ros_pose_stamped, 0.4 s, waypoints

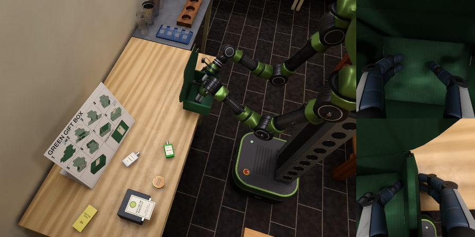R 645 -103 890, 54 5 -84, 1 -100 -5, 29, tips 0 -33 145, 12 12 145, -12 13 145. L 622 49 882, 35 5 -93, 0 -100 -5, 50, tips 0 34 146, 12 -33 147, -12 -33 147. Base. Camera 492 935 2089, 14 -51 -85, -95 -30 3
right_pose: {position: {x: 0.6449, y: -0.1032, z: 0.8900}, orientation: {x: -0.959, y: 0.001, z: -0.283, w: 0.027}}
right_gripper: {position: 0.0286}
right_thumb: {thumb_x: 0.0000, thumb_y: -0.0331, thumb_z: 0.1447}
right_index: {index_x: 0.0115, index_y: 0.0124, index_z: 0.1452}
right_middle: {middle_x: -0.0115, middle_y: 0.0128, middle_z: 0.1452}
left_pose: {position: {x: 0.6224, y: 0.0491, z: 0.8823}, orientation: {x: -0.983, y: 0.003, z: -0.180, w: 0.027}}
left_gripper: {position: 0.0501}
left_thumb: {thumb_x: 0.0000, thumb_y: 0.0342, thumb_z: 0.1456}
left_index: {index_x: 0.0115, index_y: -0.0325, index_z: 0.1469}
left_middle: {middle_x: -0.0115, middle_y: -0.0334, middle_z: 0.1465}
base: {forward: 0.0000, left: 0.0000, turn_left: 0.000}

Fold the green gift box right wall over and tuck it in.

right_pose: {position: {x: 0.6454, y: -0.1067, z: 0.8929}, orientation: {x: -0.954, y: -0.017, z: -0.284, w: 0.089}}
right_gripper: {position: 0.0033}
right_thumb: {thumb_x: 0.0000, thumb_y: -0.0101, thumb_z: 0.1380}
right_index: {index_x: 0.0115, index_y: -0.0090, index_z: 0.1368}
right_middle: {middle_x: -0.0115, middle_y: -0.0087, middle_z: 0.1368}
left_pose: {position: {x: 0.6218, y: 0.0506, z: 0.8647}, orientation: {x: -0.984, y: 0.004, z: -0.174, w: 0.032}}
left_gripper: {position: 0.0658}
left_thumb: {thumb_x: 0.0000, thumb_y: 0.0441, thumb_z: 0.1465}
left_index: {index_x: 0.0115, index_y: -0.0327, index_z: 0.1464}
left_middle: {middle_x: -0.0115, middle_y: -0.0444, middle_z: 0.1486}
base: {forward: 0.0000, left: -0.0001, turn_left: 0.000}
